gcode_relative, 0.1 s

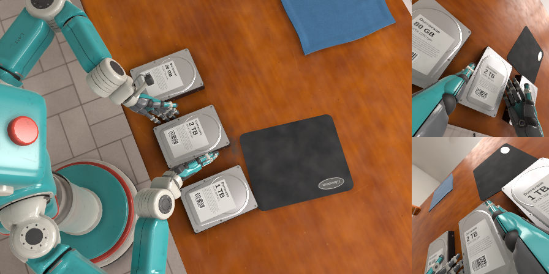R 411 -71 812, 36 92 -16, 73 -38 -57, 19, tips 37 68 49, 17 95 64, 3 100 69, -12 95 64, -27 82 55. L 376 -23 820, 19 -95 -23, -49 -30 82, 20, tips 37 -69 49, 18 -96 63, 3 -102 67, -12 -95 64, -26 -80 58. Camera 353 -287 1729, 10 23 -97, 92 -39 0

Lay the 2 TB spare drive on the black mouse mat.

T1 G91 G1 X-2.5 Y2.8 Z-0.2
T2 G91 G1 X2.6 Y-2.8 Z-0.1 A0.0 B0.0 C0.0 S20.2
